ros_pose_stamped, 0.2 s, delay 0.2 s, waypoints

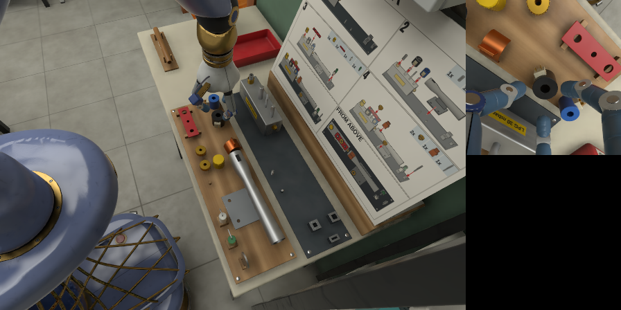R 508 44 62, -1 0 -100, 4 100 0, 46, tips 0 -31 147, 27 15 146, -27 15 146. Base. Camera 278 -332 593, 29 40 -87, 82 -57 2
pose: {position: {x: 0.5079, y: 0.0438, z: 0.0617}, orientation: {x: -0.020, y: -1.000, z: 0.001, w: 0.004}}
gripper: {position: 0.0457}
thumb: {thumb_x: 0.0000, thumb_y: -0.0309, thumb_z: 0.1467}
index: {index_x: 0.0268, index_y: 0.0155, index_z: 0.1464}
middle: {middle_x: -0.0265, middle_y: 0.0155, middle_z: 0.1461}
base: {forward: 0.0000, left: 0.0000, turn_left: 0.000}

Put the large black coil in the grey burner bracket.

pose: {position: {x: 0.5059, y: 0.0436, z: 0.0530}, orientation: {x: 0.054, y: -0.999, z: 0.001, w: 0.004}}
gripper: {position: 0.0454}
thumb: {thumb_x: 0.0000, thumb_y: -0.0310, thumb_z: 0.1467}
index: {index_x: 0.0260, index_y: 0.0149, index_z: 0.1464}
middle: {middle_x: -0.0260, middle_y: 0.0150, middle_z: 0.1461}
base: {forward: 0.0003, left: 0.0000, turn_left: 0.000}
